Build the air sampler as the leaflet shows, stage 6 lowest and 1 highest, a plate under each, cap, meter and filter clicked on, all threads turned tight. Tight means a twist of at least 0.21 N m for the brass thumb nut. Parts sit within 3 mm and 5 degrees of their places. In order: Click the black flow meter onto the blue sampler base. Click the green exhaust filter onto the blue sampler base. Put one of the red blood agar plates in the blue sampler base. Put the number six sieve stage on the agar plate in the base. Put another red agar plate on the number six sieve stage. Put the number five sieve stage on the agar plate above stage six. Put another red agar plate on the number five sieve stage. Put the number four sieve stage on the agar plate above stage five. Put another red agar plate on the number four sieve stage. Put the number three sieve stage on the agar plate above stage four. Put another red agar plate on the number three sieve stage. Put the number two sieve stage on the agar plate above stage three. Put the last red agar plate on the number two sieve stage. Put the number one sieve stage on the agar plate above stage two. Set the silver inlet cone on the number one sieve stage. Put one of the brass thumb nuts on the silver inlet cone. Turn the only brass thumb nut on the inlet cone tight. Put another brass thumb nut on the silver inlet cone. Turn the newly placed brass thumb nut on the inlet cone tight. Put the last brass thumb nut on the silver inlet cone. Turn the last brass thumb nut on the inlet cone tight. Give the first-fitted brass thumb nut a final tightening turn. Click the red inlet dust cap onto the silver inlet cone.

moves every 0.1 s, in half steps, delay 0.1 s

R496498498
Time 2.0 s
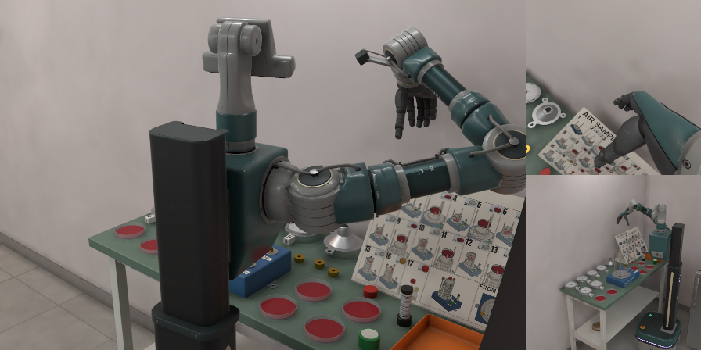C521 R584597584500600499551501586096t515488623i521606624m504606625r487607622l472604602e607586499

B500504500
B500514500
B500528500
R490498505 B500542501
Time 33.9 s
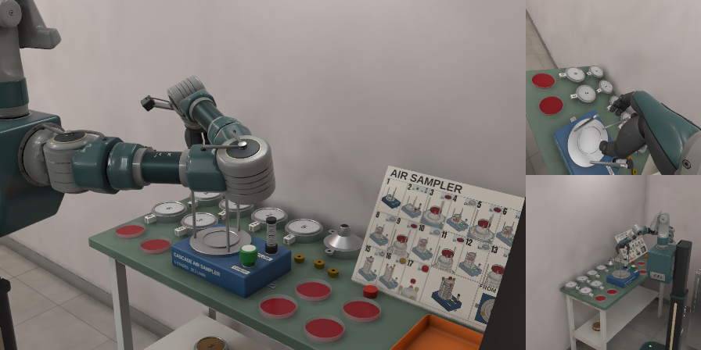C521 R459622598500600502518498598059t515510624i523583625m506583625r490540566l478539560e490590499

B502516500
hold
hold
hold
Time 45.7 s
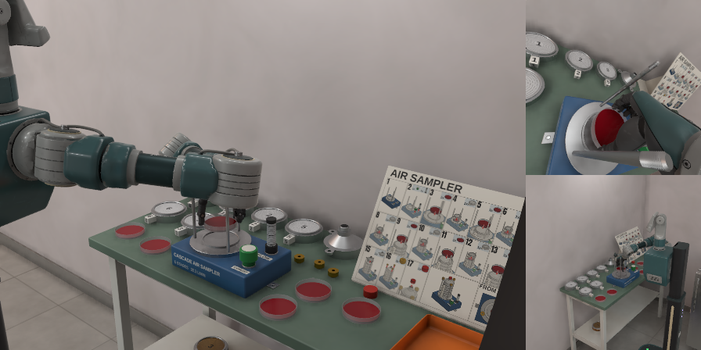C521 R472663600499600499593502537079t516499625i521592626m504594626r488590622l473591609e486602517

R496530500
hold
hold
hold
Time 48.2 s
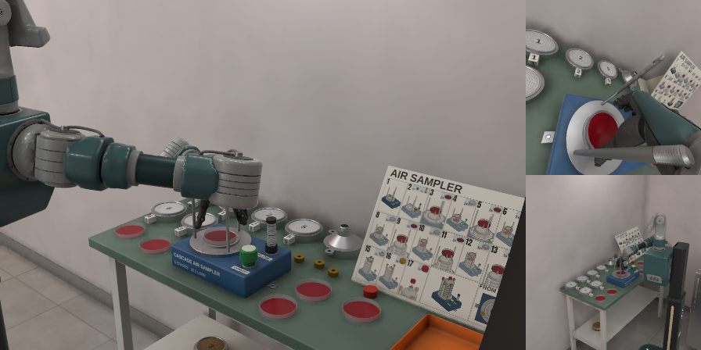C521 R472663600499600499593501537096t515490623i521604625m504604625r488604622l472602603e486602517

R498388500t500498500i500501500m500502500r500502500l500502499
R496388500t500493497i500507496m500507497r500507497l500504497
R496390500t499487494i500512493m500512494r500513493l500509494
R494390504500502500500t502484491i500512492m500515491r500515491l500513490e499454516
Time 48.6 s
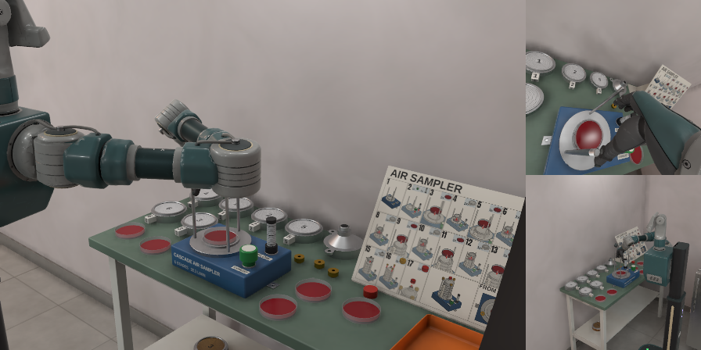C521 R472640600500600500593501537096t515489623i521605625m504605625r488605622l472603603e486595517

R491390511500504500500t499485491i500514490m500514490r500510493l498516487e500454528
R482394523t500490494i500511492m500510493r500509494e497446544
R470408536500502498500r500506496e494434553
R458436559500502498500t499498498r500504497e485420569
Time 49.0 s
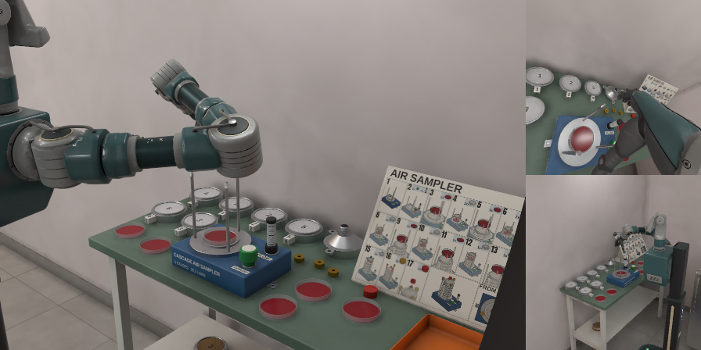C521 R471617602499600500594501535096t516472614i521619615m504622615r488620613l472617592e486585523

R445470576500504500500t500500499e476420582
R442508584500504500500t500500499e470428584
R444536582e470454584
R447554578500502500500e474484586
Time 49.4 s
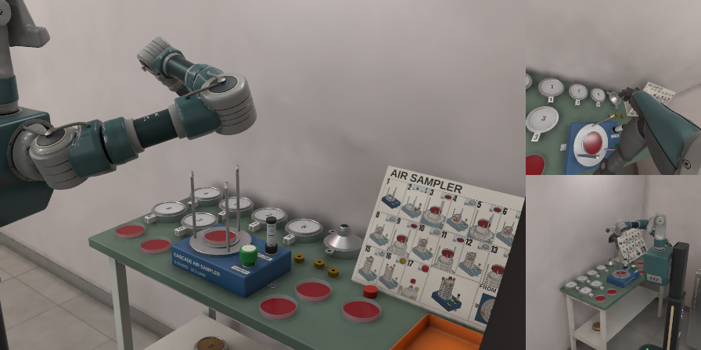C521 R460608617500600499594500533096t515469612i521624612m504625613r487625609l471621589e482568540

R449564574502502500500
R451570570502502500500
R453574567502504500500
R454576565
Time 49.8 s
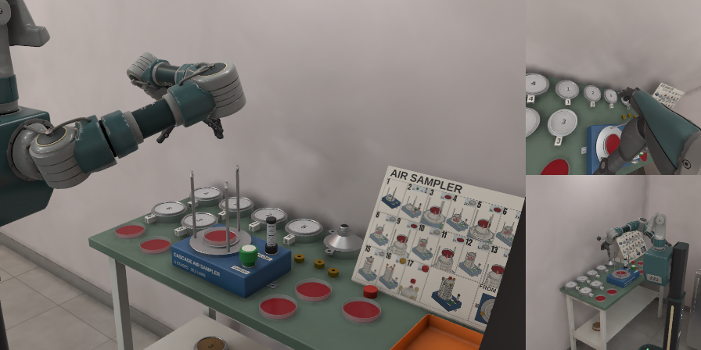C521 R450620633500600499595500532096t515469611i521624612m504625613r487625609l471621589e476568559

R454578563502502498500
R456578561502502498500
R456580561
R458582559500504500500
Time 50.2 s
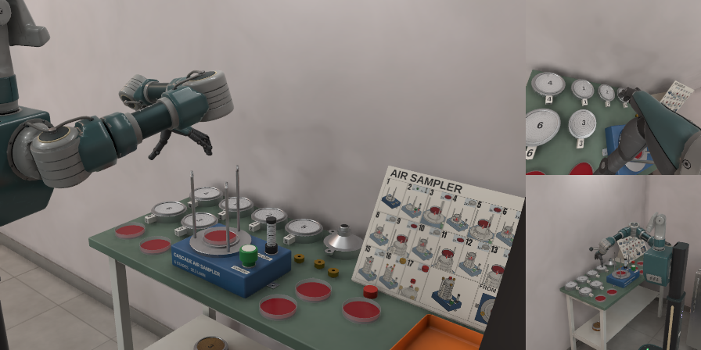C521 R441637647501600500596499530096t515469611i521624612m504625613r487625609l471621589e468576576

R460584557
R460584557502502500500
R460584557502502500500e446564554
R460584557502504498500e443568550
